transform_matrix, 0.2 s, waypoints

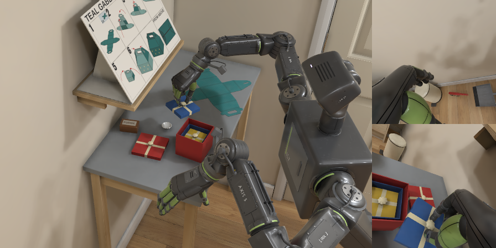R 396 -410 1001, 7 0 -100, 84 53 5, 8, tips 15 30 124, 15 62 125, 7 44 65, -10 42 57, -21 41 52. L 453 168 1114, 0 0 -100, -100 0 0, 96, tips 15 12 123, 21 -106 124, 4 -106 125, -13 -107 122, -28 -104 102. Base. Camera 573 978 2086, -11 -75 -65, -99 10 5
right matrix: -0.533 0.843 0.067 0.396 0.845 0.535 -0.004 -0.410 -0.039 0.054 -0.998 1.001; gripper: 0.008; thumb: 0.015 0.030 0.124; index: 0.015 0.062 0.125; middle: 0.007 0.044 0.065; ring: -0.010 0.042 0.057; little: -0.021 0.041 0.052
left matrix: 0.000 -1.000 -0.003 0.453 -1.000 0.000 0.001 0.168 -0.001 0.003 -1.000 1.114; gripper: 0.096; thumb: 0.015 0.012 0.123; index: 0.021 -0.106 0.124; middle: 0.004 -0.106 0.125; ring: -0.013 -0.107 0.122; little: -0.028 -0.104 0.102
base: 0.000 0.000 0.000

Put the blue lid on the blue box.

right matrix: -0.658 0.749 0.074 0.381 0.751 0.660 0.008 -0.374 -0.043 0.061 -0.997 1.014; gripper: 0.000; thumb: 0.016 0.038 0.122; index: 0.017 0.055 0.123; middle: 0.007 0.045 0.065; ring: -0.010 0.043 0.057
left matrix: 0.000 -1.000 -0.003 0.452 -1.000 0.000 0.000 0.168 0.000 0.003 -1.000 1.115
